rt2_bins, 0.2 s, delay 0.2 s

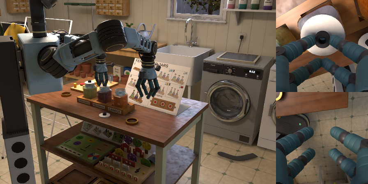R 474 -252 231, 0 0 -100, 39 -92 0, 22, tips 19 -19 131, 19 19 131, -19 19 131, -19 -19 131. L 413 229 149, 1 1 -100, 5 -100 -1, 15, tips 19 16 130, 19 -15 131, -19 -6 127, -19 6 127. Base. Camera -111 -1317 678, 42 84 -34, 89 -45 1

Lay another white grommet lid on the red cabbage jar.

0 128 128 128 128 128 128 204 128 128 128 128 128 128 128 128 128 128 128 128 128 128 128 128 128 128 209 128 140 131 128 110 135 128 119 131 128 137 131 128 128 128
